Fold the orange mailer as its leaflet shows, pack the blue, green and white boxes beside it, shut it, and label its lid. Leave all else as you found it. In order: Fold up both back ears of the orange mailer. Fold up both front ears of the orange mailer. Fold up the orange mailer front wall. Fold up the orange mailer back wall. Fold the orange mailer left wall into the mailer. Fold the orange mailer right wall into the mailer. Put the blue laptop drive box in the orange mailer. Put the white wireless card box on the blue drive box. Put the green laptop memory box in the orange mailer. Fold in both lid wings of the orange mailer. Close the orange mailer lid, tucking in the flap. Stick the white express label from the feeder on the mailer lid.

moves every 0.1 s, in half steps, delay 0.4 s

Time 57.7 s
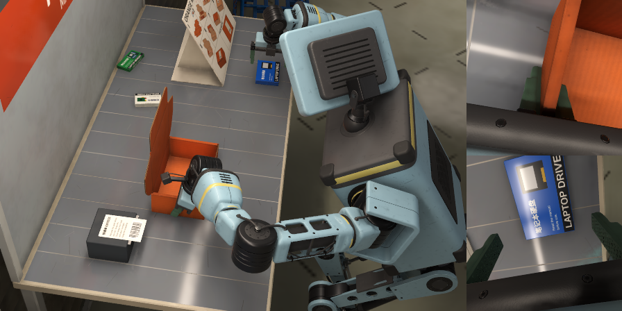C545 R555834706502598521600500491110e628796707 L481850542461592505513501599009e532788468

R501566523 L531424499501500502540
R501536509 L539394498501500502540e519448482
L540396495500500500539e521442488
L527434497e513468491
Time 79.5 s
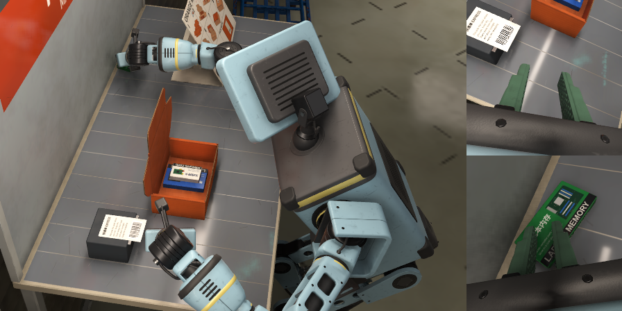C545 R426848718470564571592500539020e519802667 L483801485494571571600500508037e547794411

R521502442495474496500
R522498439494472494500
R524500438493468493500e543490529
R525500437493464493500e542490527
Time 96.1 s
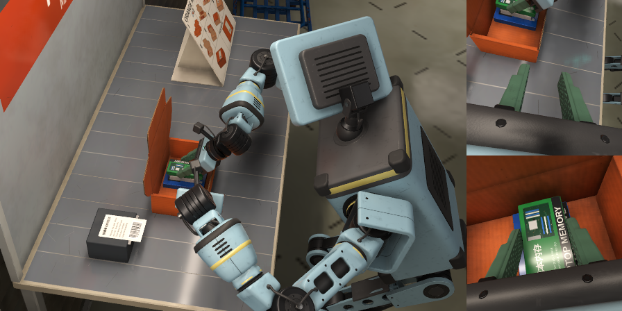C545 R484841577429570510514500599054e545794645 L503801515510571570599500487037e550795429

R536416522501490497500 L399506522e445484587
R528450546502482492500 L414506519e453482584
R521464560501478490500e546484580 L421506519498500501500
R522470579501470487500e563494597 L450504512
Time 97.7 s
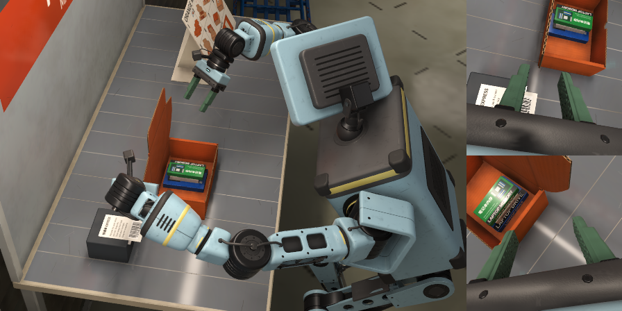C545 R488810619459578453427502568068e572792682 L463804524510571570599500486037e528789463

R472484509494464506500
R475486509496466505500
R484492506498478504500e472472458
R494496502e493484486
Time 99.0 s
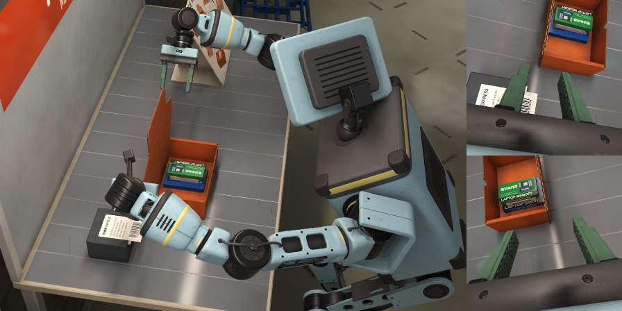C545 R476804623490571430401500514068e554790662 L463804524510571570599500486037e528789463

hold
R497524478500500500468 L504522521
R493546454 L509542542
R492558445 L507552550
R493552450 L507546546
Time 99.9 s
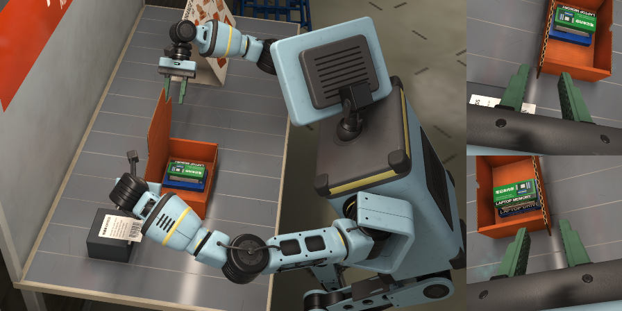C545 R474814614490571430401500514036e553797662 L465812532510571570599500486037e527796463

R498500501
hold
L498500501
hold
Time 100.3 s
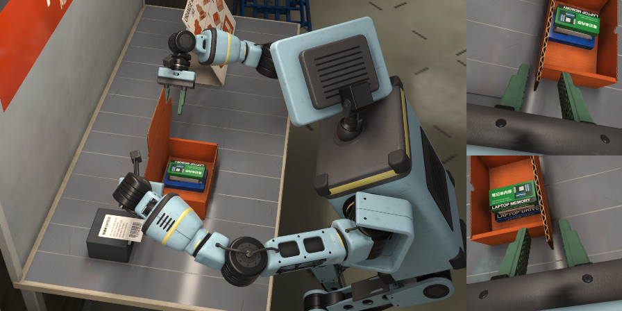C545 R474816611490571430401500514036e553797662 L465815534510571570599500486037e527796463

hold
hold
R500500500500500500464 L500500500500500500464
hold
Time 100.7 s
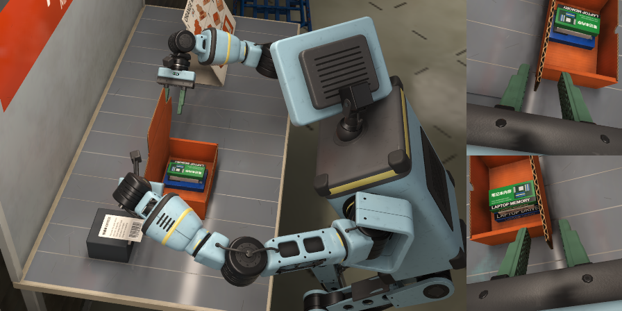C545 R474816611490571430401500514036e553797662 L465815535510571570599500486037e527796463

hold
hold
hold
hold
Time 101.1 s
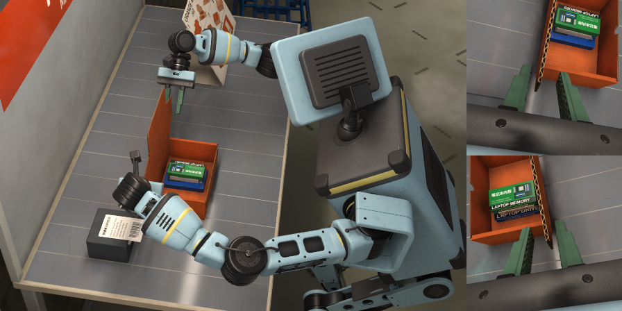C545 R474816611490571430401500514013e553797662 L465815535510571570599500486018e527796463

R503500498501510497500 L504500499500490500500
R508502497499530496500 L509498499501472497500
R516502494501546497500e547502560 L517498501501456497500e530498429
R523504492502554499500e555496564 L524498503500446500500
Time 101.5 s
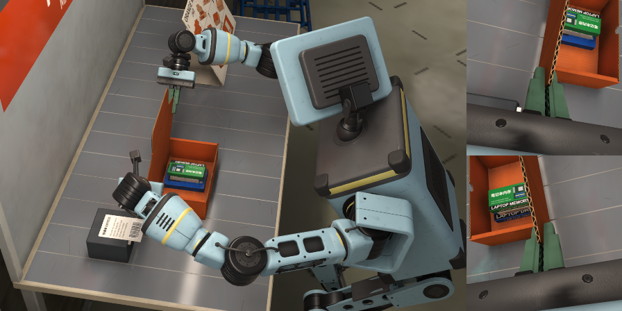C545 R474816611490571430401499514002e553797662 L465815535510571570599500486002e527796463

R524504489503556501500e553484554 L528498505501444502500
R523504487502558499500e544472540 L526498509501444502500e538472448
R519506485502558496500e530466523 L523498513502444499500
R516506484502556496500 L522498514502444499500
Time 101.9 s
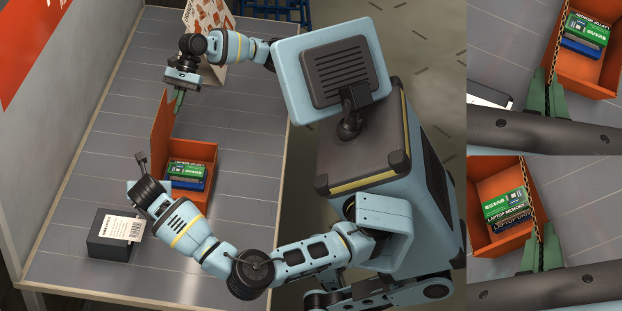C545 R477816610469570436410500544002e562798674 L468815535489571569599499517002e533796450

R515506483502556496500 L521500517502444499500
R511508481503556498500e484484484 L518500519502446499500e491484516
R510508479502556499500e467504472 L516500520500446500500e477502530
R509508477500560500500 L516502523503442501500
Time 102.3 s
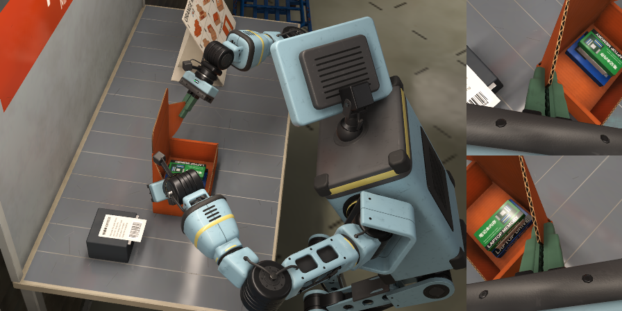C545 R481816607444570455437500578002e570792680 L473815536459571558582501557002e539790441

R507510474499568503500e437514439 L515504526504434502500e456504571
R507510474499568506500e433512429 L513504527505434504500
R504512478498556508500e445502433 L509506525507444507500
R506514484500540514500e464500450 L511508517506462513500
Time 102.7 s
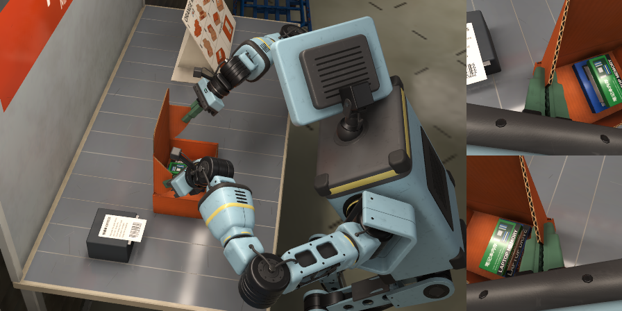C545 R484816602429568483476500597002e565790675 L477815540436569535549501587002e536788447

R512520492501520523500 L514514507507482522500
R515526497505506533500 L519520499507496532500
R519532499509500542500 L522526497505502540500
R518534502510498544500 L519528497506504542500e498534494
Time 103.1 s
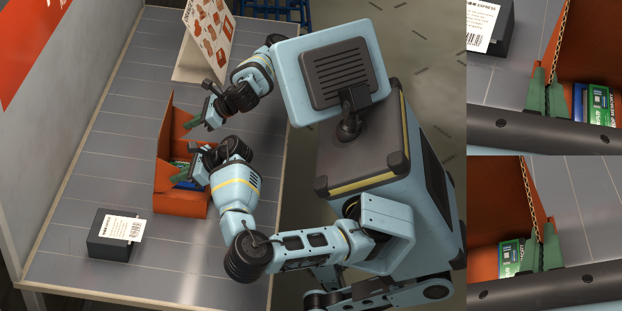C545 R486817597422561514518501598002e554791662 L480816544421561507509500600002e528787463

R516536502510498544500 L518530498507504543500e497538495
R511532502510498537500 L515524497506504534500e497536499
R506520501507500517500 L509512499504504517500
hold
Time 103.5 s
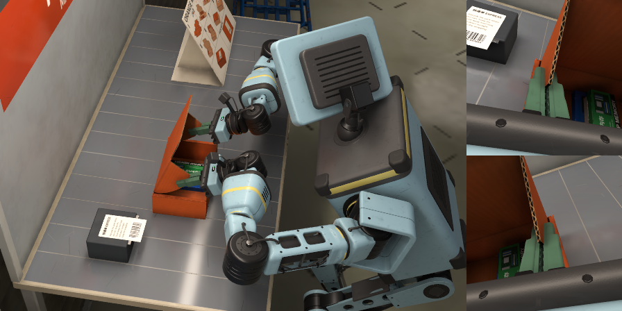C545 R491823597406530516517503598002e554799664 L485822544405529509509499600002e527794462

hold
hold
R497506502502502499540
R497506502502502499540
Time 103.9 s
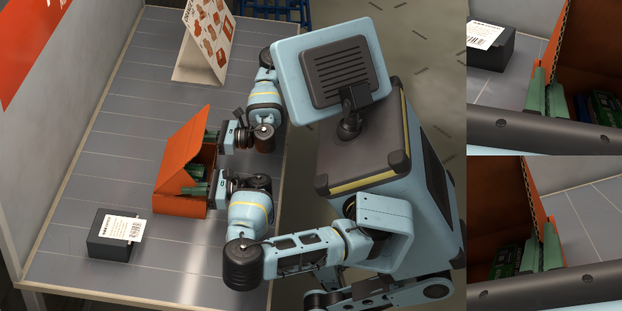C545 R492825596403517515516503599002e554803664 L486825543402517511511499599002e527799463

R497502502503504501540
R498500501503502501535
hold
hold
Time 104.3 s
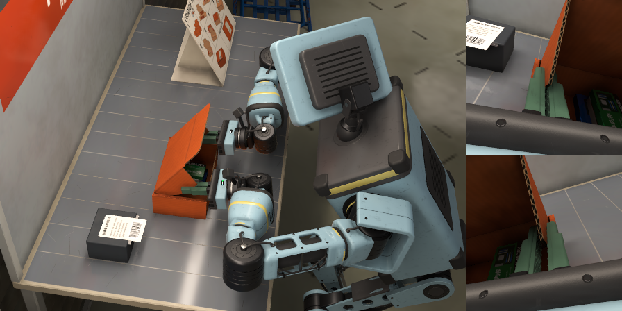C545 R492826597403518515516503599023e554804664 L486825544402518511511499599002e527799462

R519496499
R565486493501498497500e501488502
R582478500502490492500e518468527
R549472530503474483500e567450578
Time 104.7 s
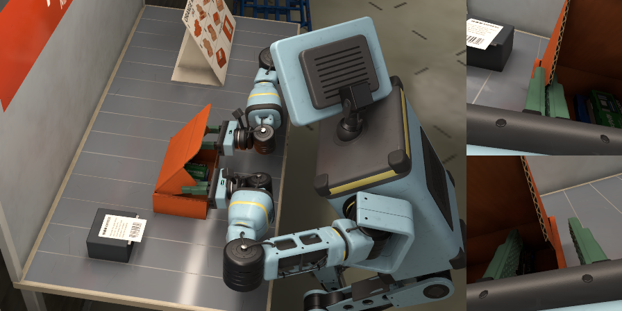C545 R492826597403517516516502599058e554804664 L486825544402518512512499599002e527798462

R514472553505462475500e615450618
R503472558504458471500e636472616
R501472548504458473500e624494585
R498470544506462477500e605492560 Le501498497
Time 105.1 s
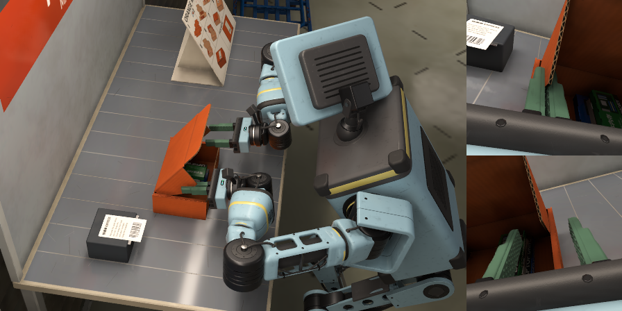C545 R504821600403526503503499600058e560798671 L486825543402518511511499599002e527798462

R498470540507464478500
R497470536505464479500
R492462520508462480500
R487454506512462482500e497478495
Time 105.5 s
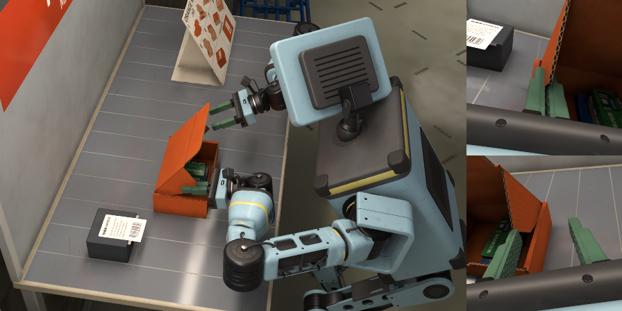C545 R505815611414544477472497596058e587793691 L486824544402518511511499599002e527798462

R484452498515460483500e472488487
R483452497515458480500e455488480
R481444493517454479500e440476468
R478434488520448479500
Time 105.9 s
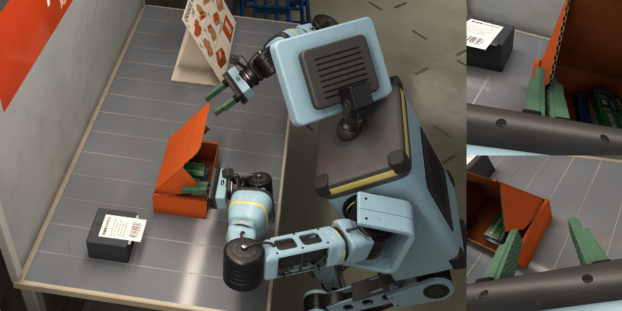C545 R503807615427556460450496587058e594789693 L486824544402518511511499599002e527798462

R476432478523446480500
R474438455521448481500
R473446431520452484500
R476470407517462489500e423452395
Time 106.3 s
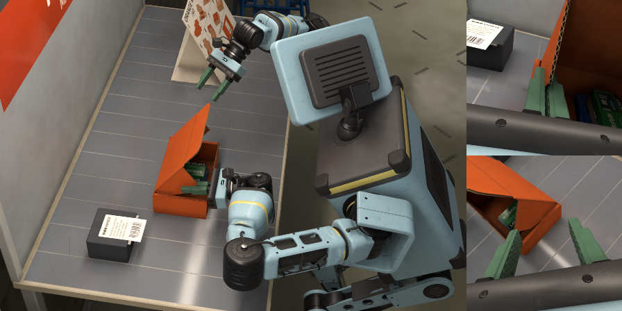C545 R498795614453571448423496564058e581784686 L486825544402518511511499599002e527798462

R482492387509476496500
R485504380506484498500
R484506379506486498500
R484506379504486499500e459484400
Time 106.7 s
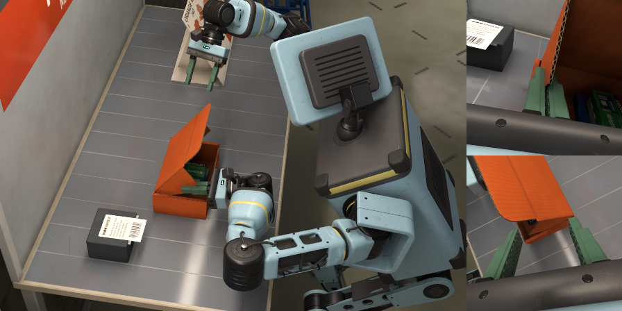C545 R492784600482583447405500532058e561773665 L486825544402518511511499599002e527798462

R485508380504484499500e469486396
R494522401504488499500e476496417
R500540425503492501500
R507544459
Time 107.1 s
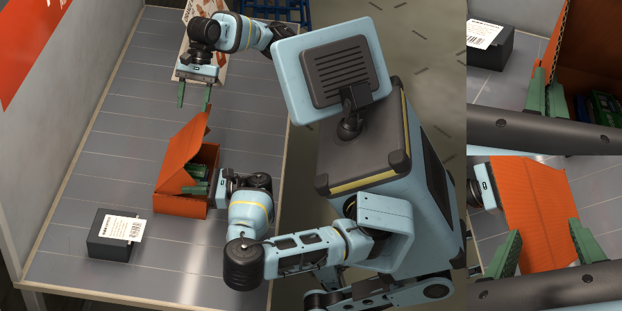C545 R489785570491586449402500519058e551769644 L486825544402518511511499599002e527798462

R513540484500498500500
R515540497
R514550500
R508558502499500496500
